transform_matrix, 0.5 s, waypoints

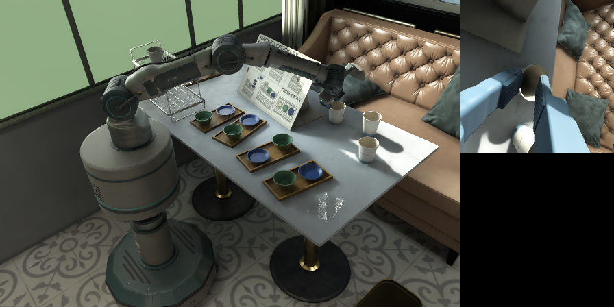R 763 -361 879, 56 38 -74, 82 -15 55, 22. Base. Camera -389 -1217 1717, 46 64 -62, 78 -63 -7
matrix: -0.100 0.823 0.559 0.763 0.913 -0.148 0.381 -0.361 0.396 0.549 -0.736 0.879; gripper: 0.022
base: 0.000 0.000 0.000

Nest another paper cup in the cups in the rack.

matrix: -0.100 0.823 0.559 0.773 0.913 -0.148 0.381 -0.351 0.396 0.549 -0.736 0.838
